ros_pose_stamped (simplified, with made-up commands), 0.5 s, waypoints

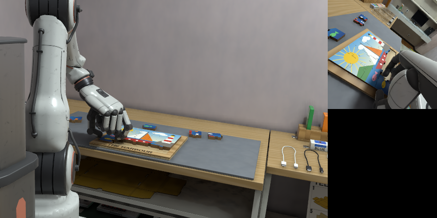R 498 53 20, 1 -2 -100, -1 -100 2, 27, tips 24 33 155, 24 101 157, 9 61 99, -14 57 87, -31 56 78. Base. Camera -592 -445 434, 93 27 -24, 29 -95 8
pose: {position: {x: 0.4975, y: 0.0534, z: 0.0204}, orientation: {x: 1.000, y: -0.006, z: 0.007, w: 0.009}}
gripper: {position: 0.0269}
thumb: {thumb_x: 0.0237, thumb_y: 0.0329, thumb_z: 0.1549}
index: {index_x: 0.0235, index_y: 0.1010, index_z: 0.1566}
middle: {middle_x: 0.0090, middle_y: 0.0611, middle_z: 0.0986}
ring: {ring_x: -0.0140, ring_y: 0.0573, ring_z: 0.0867}
little: {little_x: -0.0309, little_y: 0.0561, little_z: 0.0779}
base: {forward: 0.0000, left: 0.0000, turn_left: 0.000}

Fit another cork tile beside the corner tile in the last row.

pose: {position: {x: 0.4977, y: 0.0532, z: 0.0332}, orientation: {x: 1.000, y: -0.006, z: 0.007, w: 0.009}}
gripper: {position: 0.0272}
thumb: {thumb_x: 0.0237, thumb_y: 0.0327, thumb_z: 0.1549}
index: {index_x: 0.0236, index_y: 0.1011, index_z: 0.1565}
middle: {middle_x: 0.0091, middle_y: 0.0618, middle_z: 0.1045}
ring: {ring_x: -0.0140, ring_y: 0.0574, ring_z: 0.0924}
little: {little_x: -0.0304, little_y: 0.0565, little_z: 0.0828}
